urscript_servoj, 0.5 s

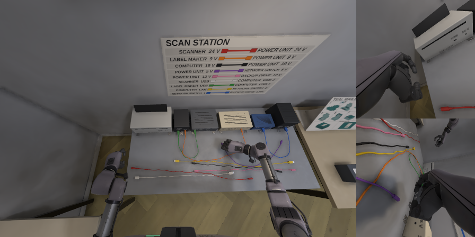R joints -5 32 78 93 -64 -139, 404 -348 68, 60 18 -78, -14 98 12, 10, tips 16 29 108, 22 64 109, 5 44 74, -11 40 66, -27 38 59. L joints -38 13 125 -7 -46 26, 293 333 167, 10 2 -99, -98 -19 -10, 13, tips 16 -27 108, 23 -66 109, 5 -43 74, -11 -40 66, -27 -38 59. Torso joints 604. Base. Head 0 66. Camera 220 0 934, 41 0 -91, 0 -100 0
servoj([-0.0883, 0.5625, 1.3616, 1.6297, -1.1184, -2.4262]) # right
rq_move(228) # right
set_thumb([0.016, 0.029, 0.108]) # right
set_index([0.022, 0.064, 0.109]) # right
set_middle([0.005, 0.044, 0.074]) # right
set_ring([-0.011, 0.040, 0.066]) # right
set_little([-0.027, 0.038, 0.059]) # right
servoj([-0.6685, 0.2192, 2.1763, -0.1307, -0.7987, 0.4537]) # left
rq_move(221) # left
set_thumb([0.016, -0.027, 0.108]) # left
set_index([0.023, -0.066, 0.109]) # left
set_middle([0.005, -0.043, 0.074]) # left
set_ring([-0.011, -0.040, 0.066]) # left
set_little([-0.027, -0.038, 0.059]) # left
set_torso([0.604])
set_base([0.000, 0.000, 0.0000])
set_head([-0.0017, 1.1519])

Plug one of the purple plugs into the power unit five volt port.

servoj([-0.0246, 0.5416, 1.2505, 1.6378, -1.2083, -2.5373]) # right
rq_move(229) # right
set_thumb([0.015, 0.029, 0.108]) # right
servoj([-0.6683, 0.2201, 2.1763, -0.1298, -0.7990, 0.4541]) # left
rq_move(222) # left
set_thumb([0.015, -0.027, 0.108]) # left
set_index([0.022, -0.066, 0.109]) # left
set_ring([-0.012, -0.040, 0.066]) # left
